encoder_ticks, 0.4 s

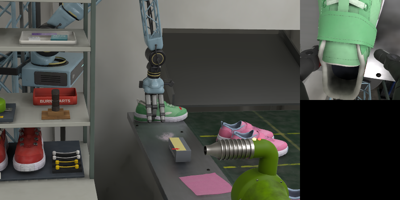R joints -2 38 14 131 -5 12 93, 503 155 49, -4 13 -99, 26 -96 -13, 88, tips 0 -57 176, 30 125 157, 0 54 178, -30 124 158. Torso joints 517. Base. Camera 610 -2107 802, -5 95 -30, 100 6 4
2021,2485,2207,3543,1989,2179,3108,88,0,-57,176,30,125,157,0,54,178,-30,124,158,517,0,0,2048

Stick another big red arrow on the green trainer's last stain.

2021,2485,2207,3543,1989,2179,3108,74,0,-53,176,30,124,158,0,49,178,-30,124,158,517,0,0,2048
